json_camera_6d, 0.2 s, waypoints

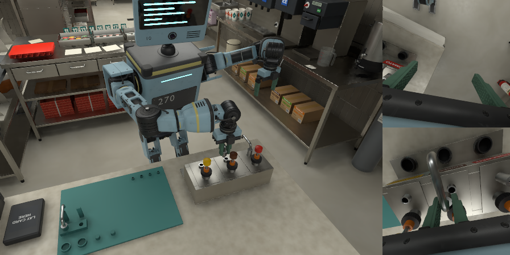R 145 105 1093, -2 80 60, 94 -19 28, 22. L 374 -188 1273, -2 80 60, 84 -31 44, 110. Base. Camera 906, 2 -80 -60
{"right": {"position": [0.145, 0.105, 1.093], "rotation": [-0.334, -0.569, 0.752, 0.942, -0.188, 0.277], "gripper": 0.022}, "left": {"position": [0.374, -0.188, 1.273], "rotation": [-0.538, -0.517, 0.666, 0.843, -0.312, 0.439], "gripper": 0.110}, "base": [0.000, 0.000, 0.000]}

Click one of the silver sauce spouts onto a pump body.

{"right": {"position": [0.148, 0.106, 1.094], "rotation": [-0.334, -0.570, 0.751, 0.943, -0.187, 0.276], "gripper": 0.000}, "left": {"position": [0.374, -0.188, 1.273], "rotation": [-0.538, -0.515, 0.668, 0.843, -0.311, 0.439], "gripper": 0.110}, "base": [-0.001, 0.000, 0.000]}
